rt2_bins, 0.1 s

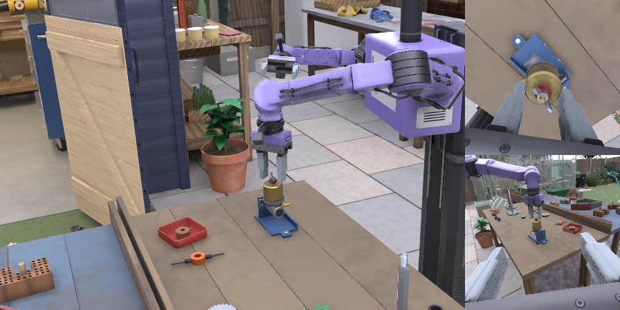R 397 -253 1060, 33 94 -7, 94 -33 11, 94. L 537 276 924, 0 -1 -100, 73 -68 0, 43. Camera 822 1690 1543, -12 -93 -36, -99 15 -6

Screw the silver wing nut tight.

0 128 128 128 128 128 128 0 128 128 128 128 127 130 138
